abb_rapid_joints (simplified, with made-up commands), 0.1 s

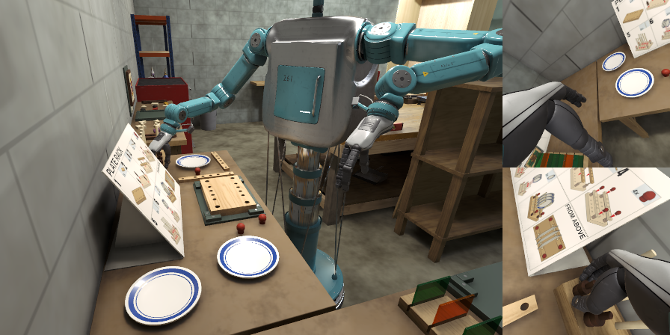R joints 13 39 -17 88 34 -51 10, 487 -369 67, 0 0 -100, 100 6 0, 30, tips 15 25 124, 24 70 125, 6 70 125. L joints 56 88 -72 127 47 -51 55, 402 369 243, 0 0 -100, -100 0 0, 96, tips 15 12 123, 21 -106 124, 4 -106 125. Torso joints 425. Base. Camera 1000 613 516, -67 -63 -39, -69 72 1
T_ROB_R: MoveAbsJ [13.2,39.4,-16.8,87.5,34.2,-51.0,10.1], v10, fine, tool0;
T_ROB_R: g_MoveTo 30.2;
T_ROB_R: Set_thumb [15.4,24.8,124.5];
T_ROB_R: Set_index [23.6,69.8,125.2];
T_ROB_R: Set_middle [6.0,70.0,125.1];
T_ROB_L: MoveAbsJ [56.3,87.5,-71.6,127.5,46.9,-51.2,55.3], v10, fine, tool0;
T_ROB_L: g_MoveTo 96.0;
T_ROB_L: Set_thumb [15.2,12.0,123.1];
T_ROB_L: Set_index [21.2,-105.7,124.2];
T_ROB_L: Set_middle [4.1,-106.2,125.3];
Set_torso [425.2];
Set_base [0.0,0.0,0.0];

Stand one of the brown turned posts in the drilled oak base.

T_ROB_R: g_MoveTo 21.9;
T_ROB_R: Set_thumb [15.4,29.8,124.5];
T_ROB_R: Set_index [23.6,65.8,125.2];
T_ROB_R: Set_middle [6.0,65.0,125.1];
Set_base [-0.2,0.2,0.0];
